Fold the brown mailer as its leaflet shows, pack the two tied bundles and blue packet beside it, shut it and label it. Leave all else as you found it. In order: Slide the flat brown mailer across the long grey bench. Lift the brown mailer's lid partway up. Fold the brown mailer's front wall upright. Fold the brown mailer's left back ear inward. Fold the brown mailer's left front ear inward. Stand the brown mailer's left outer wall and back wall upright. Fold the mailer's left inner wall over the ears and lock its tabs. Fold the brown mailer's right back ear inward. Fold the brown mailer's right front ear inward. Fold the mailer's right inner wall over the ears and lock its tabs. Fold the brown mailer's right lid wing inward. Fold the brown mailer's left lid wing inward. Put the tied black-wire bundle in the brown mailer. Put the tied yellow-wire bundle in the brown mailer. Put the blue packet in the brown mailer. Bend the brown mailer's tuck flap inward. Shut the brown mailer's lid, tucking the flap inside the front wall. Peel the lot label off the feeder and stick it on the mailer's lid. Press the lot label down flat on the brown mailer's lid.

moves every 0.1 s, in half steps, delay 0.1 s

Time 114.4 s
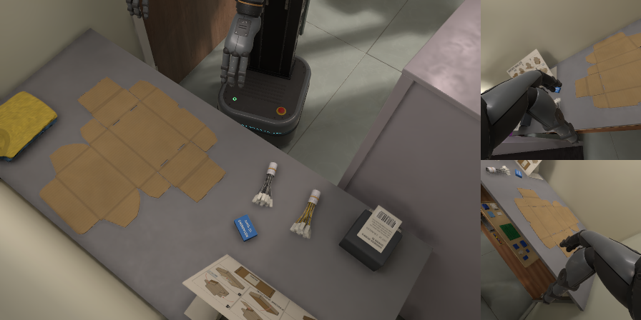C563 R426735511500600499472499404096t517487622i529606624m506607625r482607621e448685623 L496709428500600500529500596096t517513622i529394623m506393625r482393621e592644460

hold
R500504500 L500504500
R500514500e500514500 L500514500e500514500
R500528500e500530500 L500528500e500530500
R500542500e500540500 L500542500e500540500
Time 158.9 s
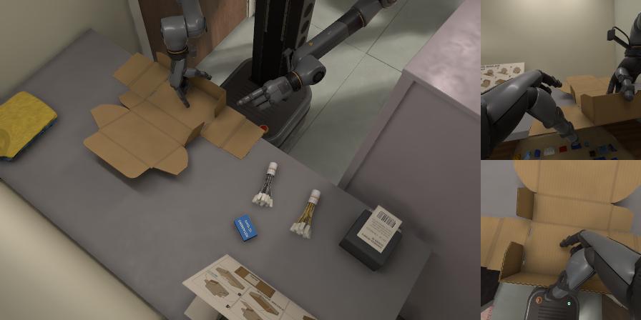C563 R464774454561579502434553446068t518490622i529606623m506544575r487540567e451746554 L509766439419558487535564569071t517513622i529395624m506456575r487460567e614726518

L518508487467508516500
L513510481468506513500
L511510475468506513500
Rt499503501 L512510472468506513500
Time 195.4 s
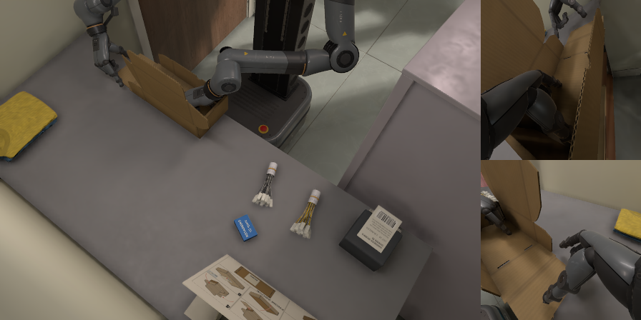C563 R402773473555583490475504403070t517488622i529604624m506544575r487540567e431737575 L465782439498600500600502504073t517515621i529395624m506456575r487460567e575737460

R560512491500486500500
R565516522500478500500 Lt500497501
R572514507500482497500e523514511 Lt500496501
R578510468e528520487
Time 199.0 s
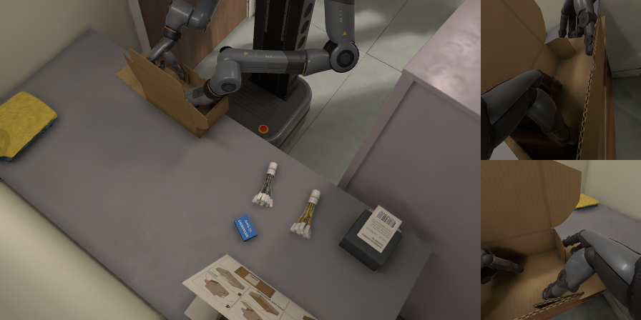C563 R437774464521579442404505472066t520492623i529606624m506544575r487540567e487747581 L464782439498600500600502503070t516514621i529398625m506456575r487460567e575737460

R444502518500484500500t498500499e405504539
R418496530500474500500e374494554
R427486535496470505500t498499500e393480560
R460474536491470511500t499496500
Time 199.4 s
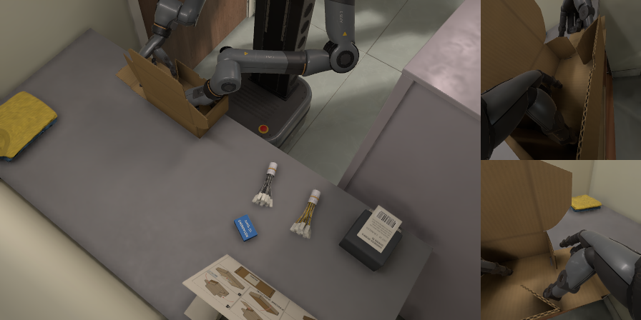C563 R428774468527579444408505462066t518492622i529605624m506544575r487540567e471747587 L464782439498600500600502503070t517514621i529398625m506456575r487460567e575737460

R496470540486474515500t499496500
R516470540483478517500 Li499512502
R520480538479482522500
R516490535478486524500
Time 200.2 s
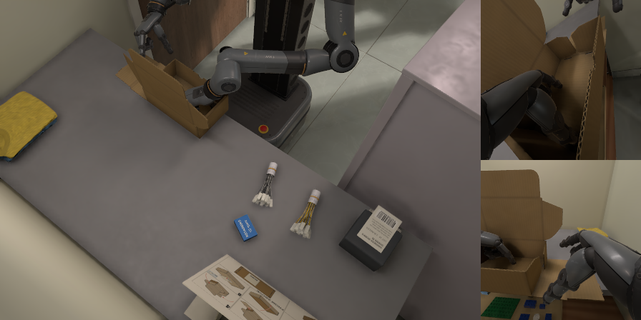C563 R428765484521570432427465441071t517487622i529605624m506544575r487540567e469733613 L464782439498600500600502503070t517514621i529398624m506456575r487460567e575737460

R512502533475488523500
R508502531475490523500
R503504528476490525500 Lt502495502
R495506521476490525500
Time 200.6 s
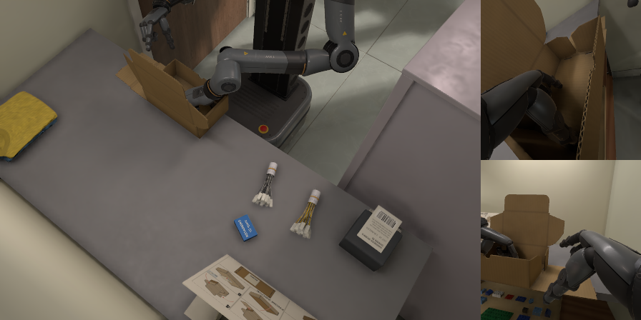C563 R430764492514560422440442445071t517487622i529605624m506544575r487540567e474727619 L464782439498600500600502503070t517514621i529398624m506456575r487460567e575737460

R488508514477492526500
R480508510477492526500
R476510505477492526500 Lt502494501
R472512503476494528500
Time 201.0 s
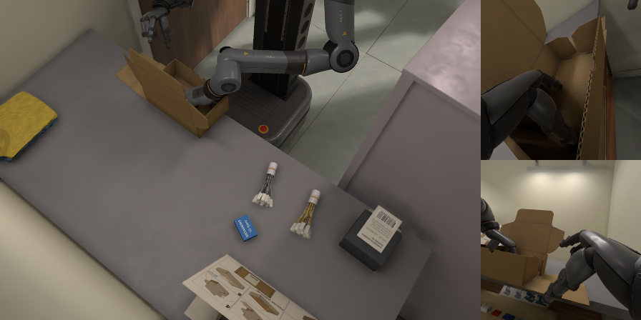C563 R428765496508548413457423453071t517487622i529605624m506544575r487540567e472728619 L464782439498600500600502503070t517514621i529399625m506456575r487460567e575737460

R470512499476494528500
R473510500481494521500
R484508499491496511500
hold
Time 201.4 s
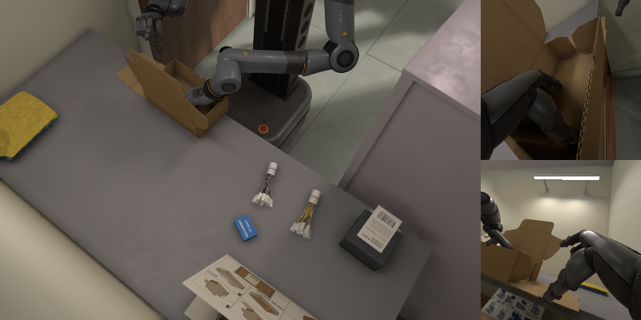C563 R421767497504534406476409466071t517487622i529605624m506544575r487540567e466733613 L464782439498600500600502503070t517514621i529398624m506456575r487460567e575737460

R499500496500500500500
hold
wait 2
R498504494
R497506492
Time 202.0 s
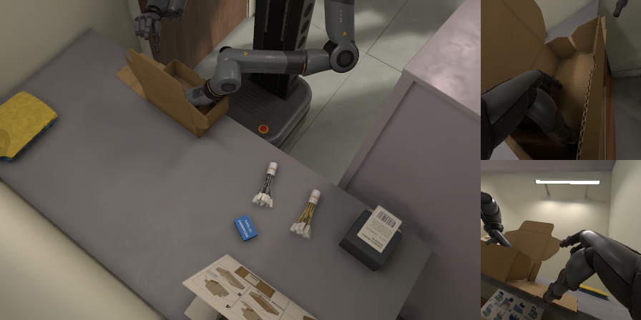C563 R421767497504533406477409467071t517487622i529605624m506544575r487540567e466733612 L464782439498600500600502503070t517513621i529398624m506456575r487460567e575737460

hold
hold
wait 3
R501520502494506505500
R504540505487512512500
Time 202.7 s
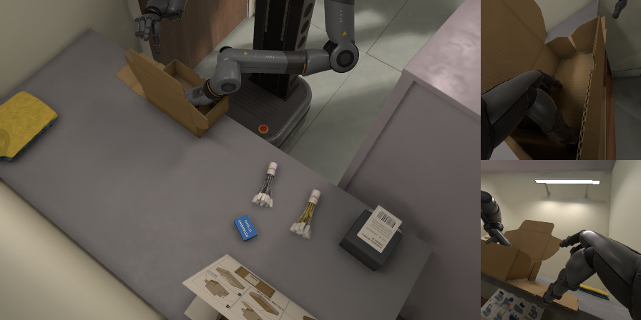C563 R421767496504533406477409467071t517487622i529605624m506544575r487540567e465733612 L464782439498600500600502503070t517513621i529398624m506456575r487460567e575737460

R502542499485514513500
R495534489488512511500
R482520476495508506500
R474502464
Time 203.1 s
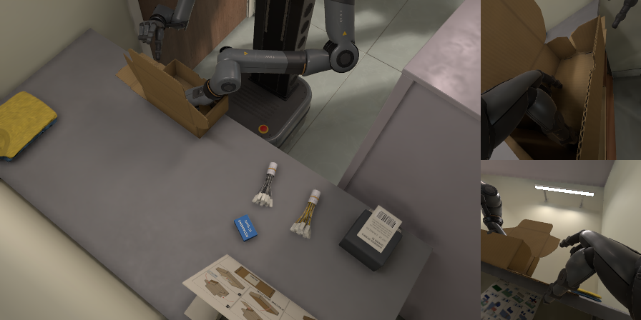C563 R420775496492523403483404479071t517487622i529605624m506544575r487540567e469740603 L464782439498600500600502503070t517513621i529398624m506456575r487460567e575737460

R481462470
R493424480
R508406477504496495500
R518410467503494490500
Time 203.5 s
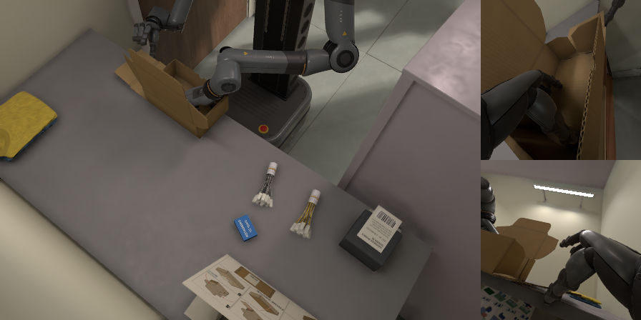C563 R418767491491523403483404479072t517486622i529605624m506544575r487540567e469739604 L464782439498600500600502503070t517514621i529398624m506456575r487460567e575737460

R518426460504492485500
R515446459505494479500
R505470466507498473500
R500488476509502469500t501503501
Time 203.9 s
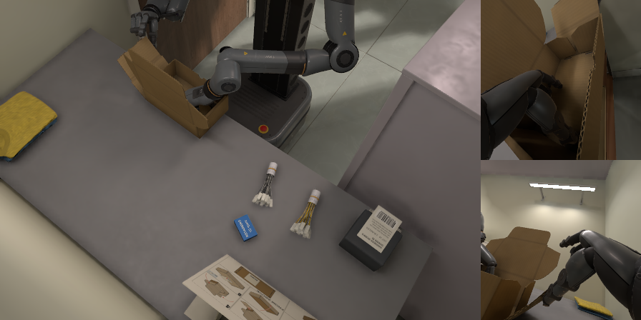C563 R422751484499527404474407474073t516485621i529605624m506544575r487540567e469737608 L464782439498600500600502503070t517513621i529398624m506456575r487460567e575737460

R495500479508504467500
R492504479508504467500t501504501
R490506480510504466500
R492506481513504466500t501503501
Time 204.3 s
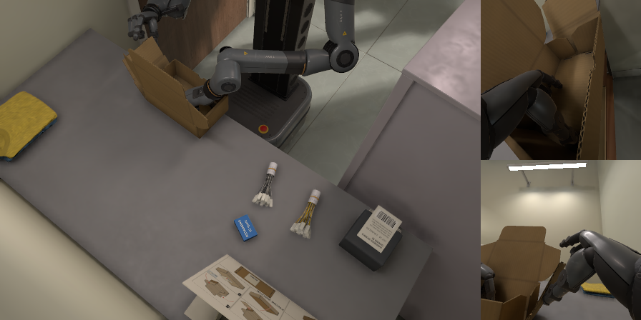C563 R422750480505532405452418469071t517487622i529605624m506544575r487540567e471737607 L464782439498600500600502503070t517513621i529398624m506456575r487460567e575737460

R490510483518504470500
R489512485523502474500
R489514485524502475500
R488516487526502474500
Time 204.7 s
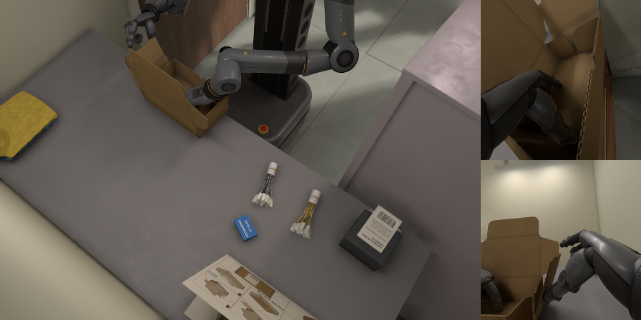C563 R420751478512542410435435461070t517488622i529605624m506544575r487540567e471738607 L464782439498600500600502503070t517513621i529398624m506456575r487460567e575737460

R488516487526502474500t501501500
R489518488524500478500
R490528490515494487500t501500500
R491538494505488496500
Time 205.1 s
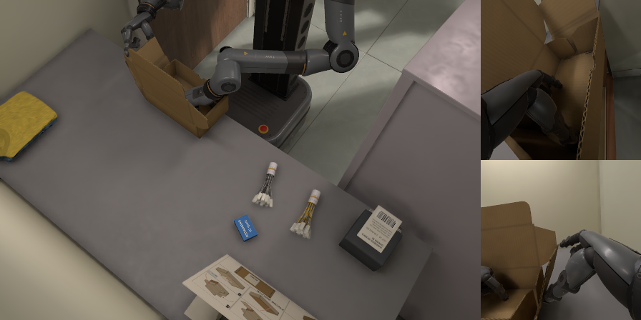C563 R419756476522555419424457450069t517489622i529605624m506544575r487540567e463737606 L464782439498600500600502503070t517513621i529398624m506456575r487460567e575737460

R495546496496486508500
R502544496492488516500t500499500
R517528490492502520500
R532510482496516522500
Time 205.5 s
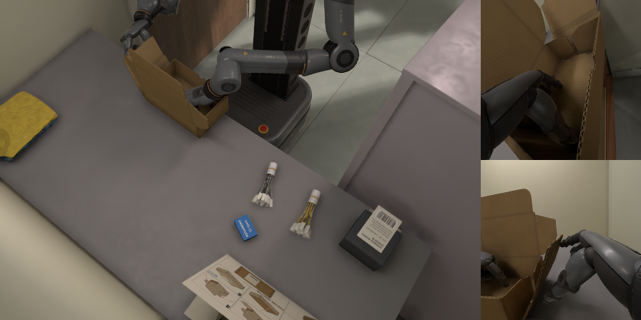C563 R418763475526554420431452446070t518488622i529606624m506544575r487540567e456735607 L464782439498600500600502503070t517513621i529398624m506456575r487460567e575737460

R538492477499514526500
R538480475501504532500
R543472471501496536500i500498501
R544468473501492536500i500498501
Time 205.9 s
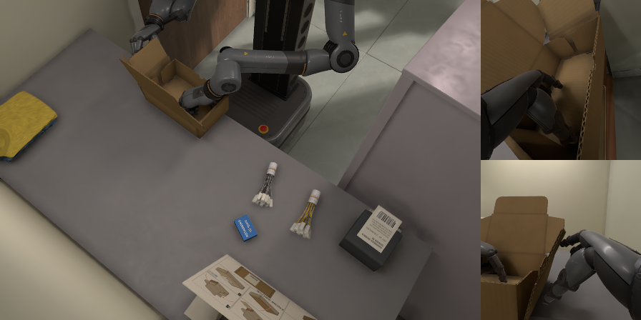C563 R424763472509557418437440452071t517487622i529606623m506544575r487540567e475741601 L464782439498600500600502503069t517513621i529399625m506456575r487460567e575737460

R529478482500494524500
hold
hold
Ri500502499
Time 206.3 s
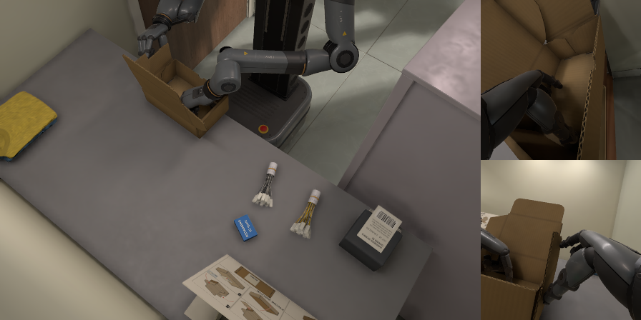C563 R430759469501558419449430450070t517487622i529604624m506544575r487540567e479742599 L464782439498600500600502503069t517513621i529399625m506456575r487460567e575737460

hold
hold
R506500491511494509500i500502499 Lt501495501
R511500485523488518500
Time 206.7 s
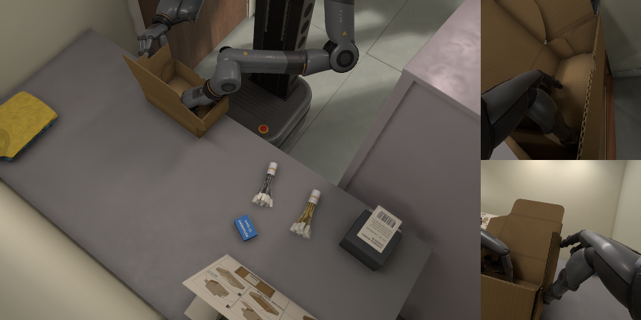C563 R430759469501558418449430450070t517487622i529604624m506544575r487540567e479742599 L464782439498600500600502503069t517513621i529399625m506456575r487460567e575737460

R513500483528486522500
R514502482528486522500i500501500
R515504479528486522500
R512504479528486519500i500498500
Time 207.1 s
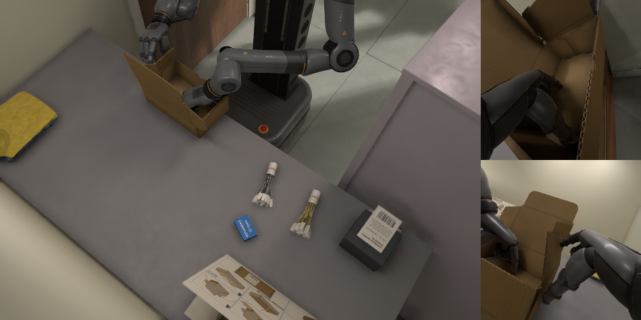C563 R432759467498571430463434434071t517487622i529607623m506544575r487540567e470741600 L464782439498600500600502504069t517513621i529399625m506456575r487460567e575737460

R509506481532486514500i500497501
R504510482536488506500i500497501
R502514482538488502500i500495501
R500516483538488502500i500494502
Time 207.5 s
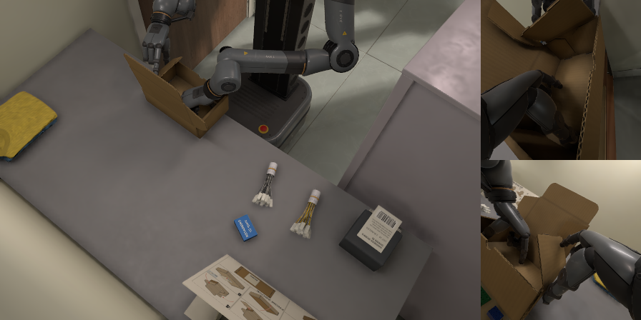C563 R434759464496584446476447419071t517487622i529605623m506544575r487540567e453740597 L464782439498600500600502504069t517513621i529399625m506456575r487460567e575737460

R498518484538488502500i500494502
R499516486537490500500i499493502e418476448
R498516487537492500500i499493502
R498516487537492500500
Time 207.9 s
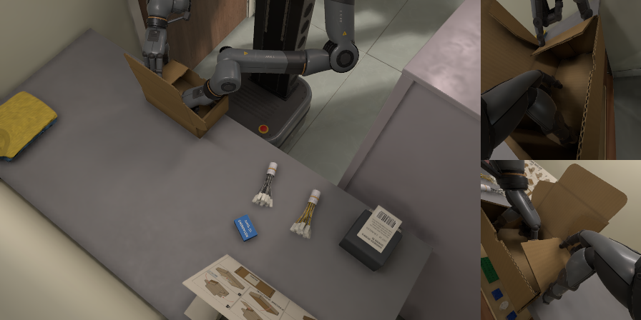C563 R436762462499595469485470406069t517487622i529601625m506544575r487540567e435736588 L464782439498600500600502504069t517513621i529399625m506456575r487460567e575737460

R497516490536498499500
R496516491536506499500i500496501
R491518491535512497500
R490518493532514497500i500497500
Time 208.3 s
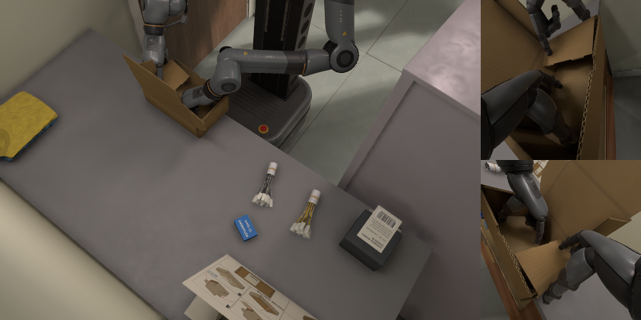C563 R436766461500600498485498401067t517487622i528598626m506544575r487540567e425733573 L464782439498600500600502504069t517513621i529399625m506456575r487460567e575737460

R491512494522510499500i500498500
Ri500499500
hold
Rm500499500
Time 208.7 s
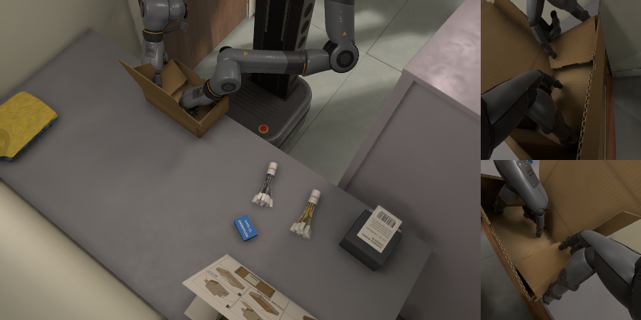C563 R435767461500600509480509402067t517487622i528597626m506544575r487540567e425733568 L464782439498600500600502504069t517513621i529399625m506456575r487460567e575737460

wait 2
R498506494
R501506492502500499500m500501500 L506524498
R501506492 L506502498
Ri500499500 L507478500500502497500
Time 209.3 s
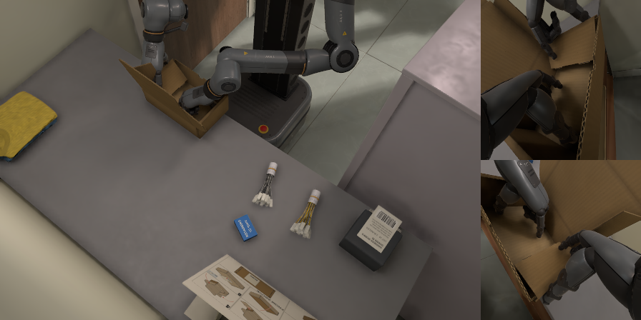C563 R435767461500600510481509402067t517487622i528597626m506544575r487540567e425733568 L464782439498600500600502504068t517512621i529399625m506456575r487460567e575737460

L508460504502512499500t500499501
Rt500501500 L508452514504524499500t499503500i500495499
L508456521506532498500t499504500i501487498
L505462524506534498500i501487498
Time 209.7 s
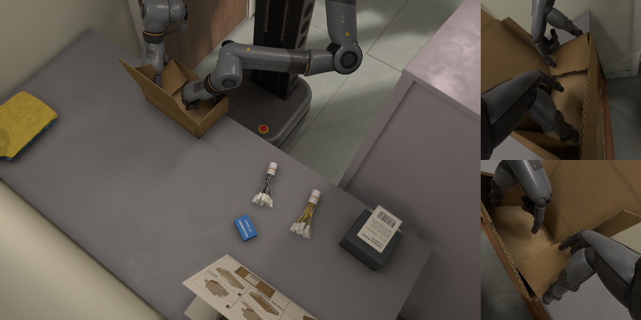C563 R435768461500600510480510402066t517488622i528597626m506544575r487540567e425733567 L466774441500600502600501492063t517511622i528406626m506456575r487460567e577734457

Ri500498501 L499472530506534498500i501492498
Rt500499500m500500501 L493482537504532499500
L486490542502530499500i500498499
L483498542500528500500
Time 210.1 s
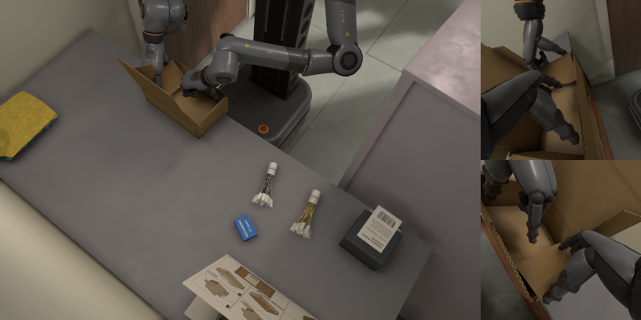C563 R435768460501600510480510402067t517487622i528596626m506544575r487540567e425733567 L466768448501600505595500468069t517513622i529397625m506456575r487460567e575730451

Ri500499500 L477514536500518500500
Ri500500499 L474526526
Rt500501500 L482522516
Ri500501500m500499500
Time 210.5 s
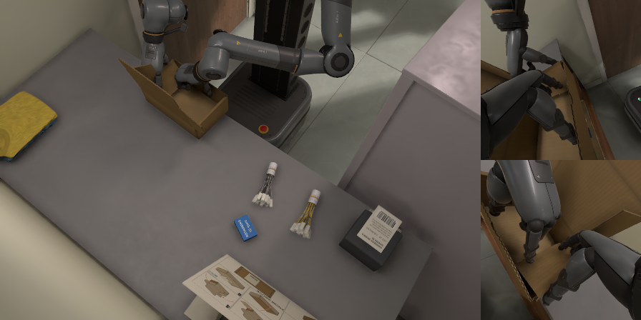C563 R435768460501600510480510402067t517486622i528597626m506544575r487540567e425733567 L461771455502600505591500458069t517513622i529399625m506456575r487460567e569731450

Rt501501500i500500501 Li501495498
Ri500499500 Li501494498
Ri500498500m500500499 Li501493498
Ri500499500 Li501493497
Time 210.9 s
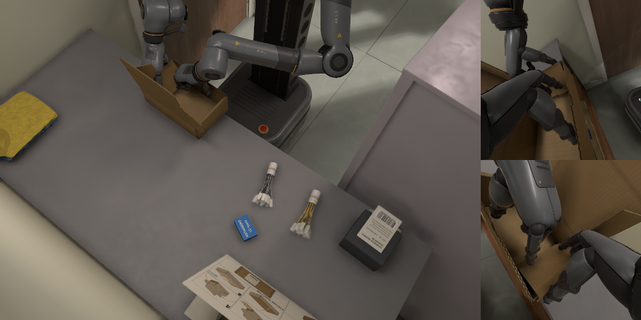C563 R435768460501600510480510402066t516488622i528597626m506543575r487540567e425733567 L461772456502600505591500458069t517513622i529398625m506456575r487460567e569731451

R500498500 Li501493498
R501498502t502500500m500501500
hold
Rt502501500
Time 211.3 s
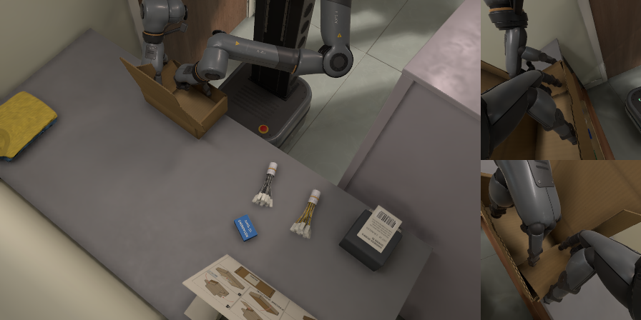C563 R435768461501600510481510402065t516488622i528596626m506544575r487540567e425733568 L461772455502600505591500458071t517513622i529394623m506456575r487460567e569731451

Rt503501500i500501500
Rt503502500
Rt503503501
hold
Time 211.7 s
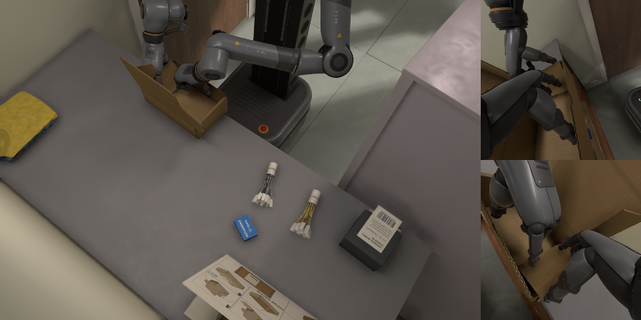C563 R435768461501600510481510402064t517490621i528597626m506544575r487540567e425733568 L461772456502600505591500458071t517513622i529394623m506456575r487460567e569731451

Ri500501499m500499500 L492506503i500498499
Rt503501500 L484516509
R503500498i500502499 L477518516500502500500
R506500495 L476516518i500499500
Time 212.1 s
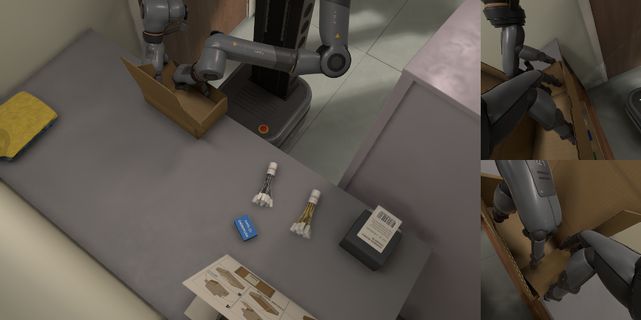C563 R435768461501599510481510402062t517491622i528598625m506543575r487540567e425733568 L459774457502600505591500458071t517513622i529394623m506456575r487460567e567732451

R506498495i500500501m500501500 L476510518i500501500
R506500495i500499500 L479504515i500502501
R508498494i500497500 L480500517i500499500
R508496494t505501501i500498500 L480500520
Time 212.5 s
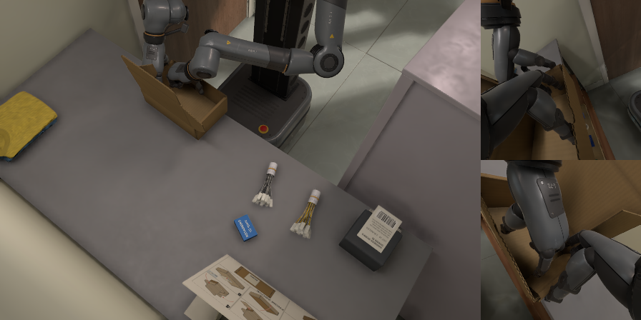C563 R436768460501600510481510402063t515491621i528598626m506544575r487540567e425734567 L454775460501600505590501457065t517513622i528405626m506456575r487460567e563733452

Ri500503500 L485502516i501491498
Rt507502501i501507499 L491504511i501486497
R506498495i501507498 Li502483496
Rt508502501 Li502481496
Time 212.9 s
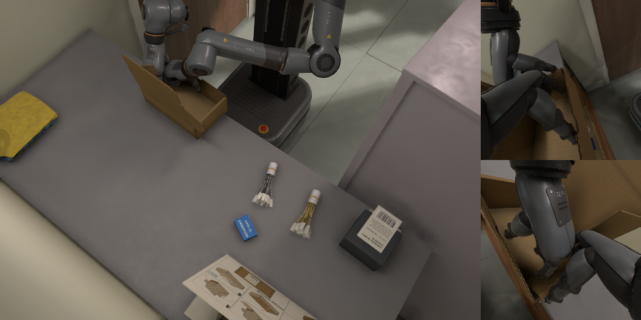C563 R436768460501600510481510402067t514489621i529602625m506544575r487540567e425734567 L452774461501600505591501458061t517513622i527415627m506456575r487460567e560733452

Ri500504499m500499500 Li502480496
Rt509502500 Li502478495
Rt510502501 Li502477495
L499504508504500505500i502477495
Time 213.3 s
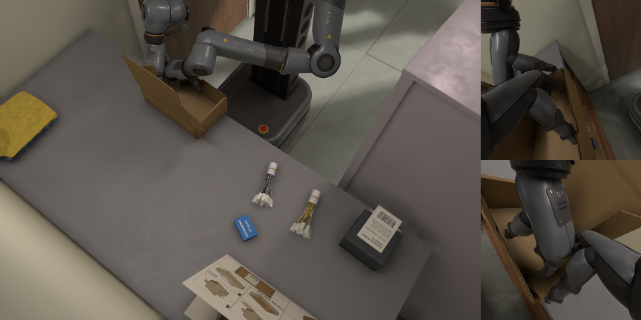C563 R436768460501600510482510402069t514489621i529607623m506543575r487540567e425734567 L452774461501600505591501458061t517513622i527414626m506456575r487460567e560733452

Rt511502501i500499500 L499500508508502511500i502477495
L497498507511502515500
Rt512505501 L496496508509500516500i502478494
Rm500501500 L496496508505500511500i502478494
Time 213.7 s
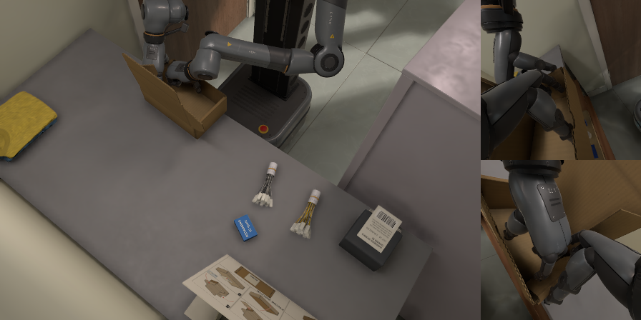C563 R436768460501600510482510402070t516487621i529605623m506543575r487540567e425733567 L452775461494599510590510457063t517513622i527410626m506456575r487460567e563734453

Rt511503501
hold
Ri500499500
Rt508503501 Li502486496
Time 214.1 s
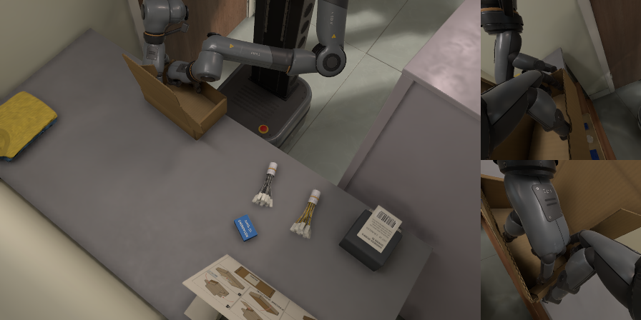C563 R436767460501599510482510402070t519488621i529605623m506544575r487540567e425733566 L452775462491599511590513457066t517513622i528405625m506456575r487460567e565735454

Rm500499500 Li501487497
R505502494t507503501i500499500 L494494502i501488497
R505502479500502500500i500498501 L495494489501496502500i501489497
R505502466500498500500i500496501 L495494476501494502500i501489497
R506504461500496500500t506503501i499495502 L496496471501494502500
R506504461500496500500i500495502m500501500 L496496471501494502500i501489498
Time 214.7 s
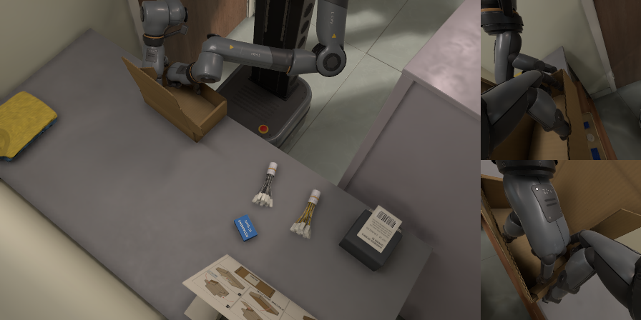C563 R436767457501599510483510402068t519488621i529603624m506543575r487540567e424733563 L452774459491599511591513459065t517513622i528406625m506456575r487460567e565734454

R507502463500498500500i499495502 L497494472501494502500i501490498
R506502464498498501500t505503501 L496494474501494502500
R505504462498496501500i500497500 L495496472501494502500i501490498
R506504461500496500500t504503501i500500499 L496496471501494502500i501490498
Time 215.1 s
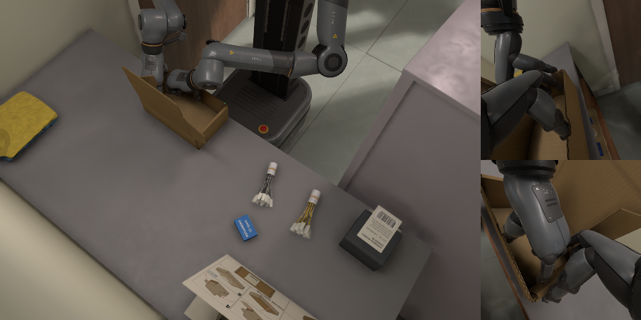C563 R436767449500599510487510401065t519488621i528597626m506544575r487540567e424733556 L452775452491599511592513464065t517513622i528407626m506456575r487460567e565733453

R506502461500496500500i500502499 L496494471501494502500i501490498
R505502466 L496500474
R504502478498500501500t503503500i500503499 L495512486498498497500
L494526499495500494500i501489497
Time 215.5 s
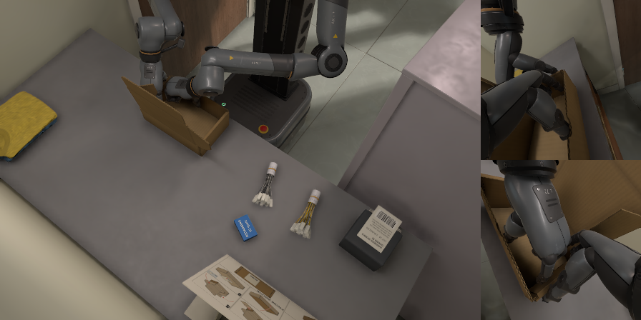C563 R437768441500599511492511401065t518489622i528597625m506544575r487540567e424731548 L452775445490599510594513468064t517513622i528408626m506456575r487460567e564732451

Ri500504499 L493534507495502489500i501489497
Ri500506499m500499500 L492538506495502489500
Rt505501501i501506499 L492538506495502489500i501491498
L492534506495502489500i501491499
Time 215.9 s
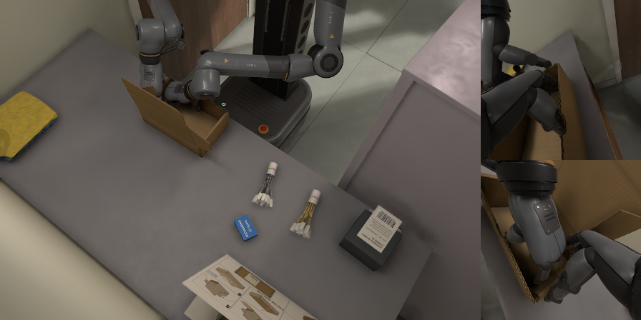C563 R436768441500599510492510401066t516490621i529602624m506544575r487540567e425731548 L451781445496600507594506467065t517513622i528407626m506456575r487460567e561732451

L496530505i501491498
Rt508502501 Li501489497
R504500495502502499500 L497532507i501488497
Rt509502501 Lt499498501
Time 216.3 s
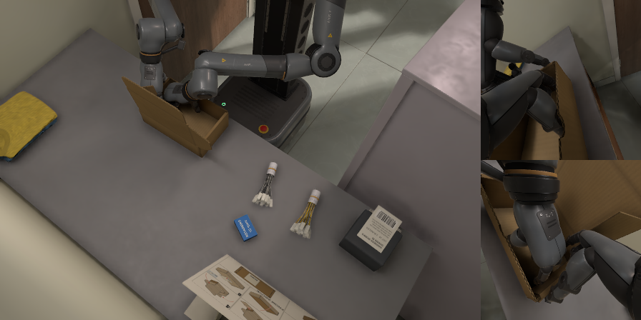C563 R437768441499600509492509401068t514489621i529606624m506543575r487540567e425731549 L451782445498600506594504466066t518514621i528408626m506456575r487460567e560732451

Rt510501500m500501500
Rt509504502i500498501 Lt499497501
R496490501t504513503i499489501 L501530504i501487497
R483476507500504497500t502512502i498484501 L504530502
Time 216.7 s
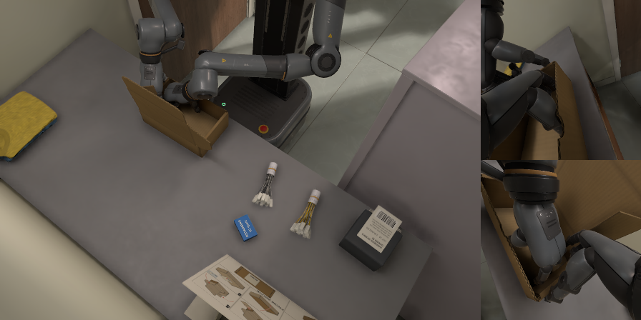C563 R437768441499600510493510401067t515490622i529604624m506544575r487540567e424731549 L451782445497600506594504466065t518514621i528408626m506456575r487460567e560732451

R477468509495510494500t501509501 L506530501t498497501
R476472505488518487500t500505500i499496500 L509530499i501488497
R480478502483522480500t500507501i499493501 L510530497i501489497
R483478500481524477500t501519500i499482499m500500497r500500497
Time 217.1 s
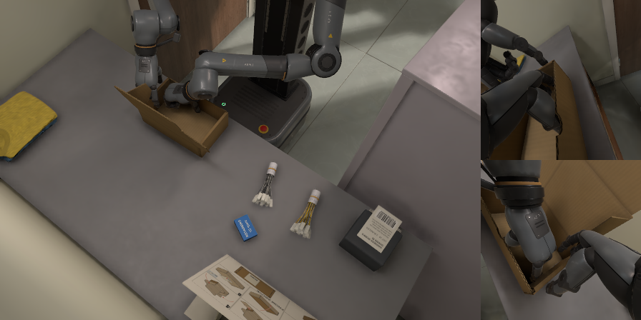C563 R434762443505600505487505401049t517502624i527590625m506544575r487540567e424732553 L452782445499600505594503466065t517511622i528404626m506456575r487460567e560732451

R487480499484524477500t501523499i498477498 Li501492498
R490486500484524477500t500495499i501507499m500500501r500500501 Lt498502499
R494490502488524479500i502519500 Li501493498
R495496504493528480500i502523500r500500502 Lt498503499i501494498
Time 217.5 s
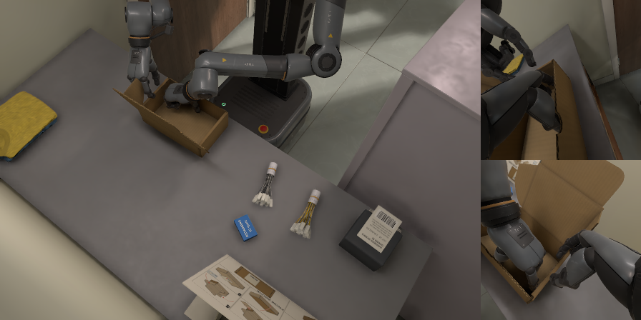C563 R432758444521597489470496405023t518519624i526573624m506544572r487540565e427735559 L452782444500600505594502466064t517510623i528402625m506456575r487460567e560732451

R497500502496530478500i501514499m500500502e521516512 Lt498503499
R500504503496528478500 Lt498504499i501495499
R498506504498528480500i500503499 Li500496499
R498506504499528478500i500499500 Lt497505498i500497499
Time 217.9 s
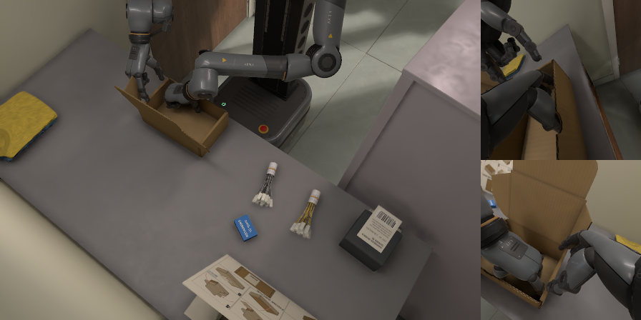C563 R432757445532592480450498413050t517503623i528597624m506544576r487540567e432739563 L452782444499600505594502466065t517510623i528402625m506456575r487460567e560732451

R500506503498522484500i500497500 Li500497500
R497504500500510493500i500496500 Lt497505498i500498500
Ri500495500
Ri500496501
